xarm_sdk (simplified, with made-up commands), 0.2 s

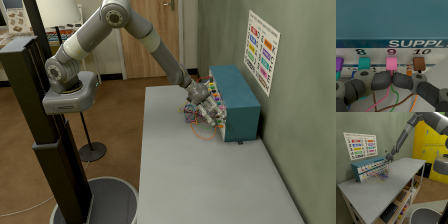R 759 -28 155, 69 -4 -72, -8 -100 -2, 0, tips 0 -13 158, 30 117 164, 0 10 160, -30 116 164. Base. Camera 477 -1133 893, 3 83 -55, 100 -7 -5
arm.set_servo_cartesian([758.8, -28.2, 155.3, -178.3, -43.9, -5.8])
arm.set_gripper_position(0)
arm.move_thumb(0.0, -13.2, 158.0)
arm.move_index(30.3, 116.5, 164.1)
arm.move_middle(0.0, 10.1, 160.1)
arm.move_ring(-30.3, 116.0, 163.7)
base.move(0.0, 0.0, 0.0)

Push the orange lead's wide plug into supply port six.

arm.set_servo_cartesian([755.9, -28.0, 157.1, -178.3, -43.8, -5.8])
arm.set_gripper_position(49)
arm.move_thumb(0.0, -16.5, 157.9)
arm.move_index(30.3, 122.2, 159.5)
arm.move_middle(0.0, 14.9, 160.1)
arm.move_ring(-30.3, 124.1, 157.3)
base.move(-0.3, 0.0, 0.0)
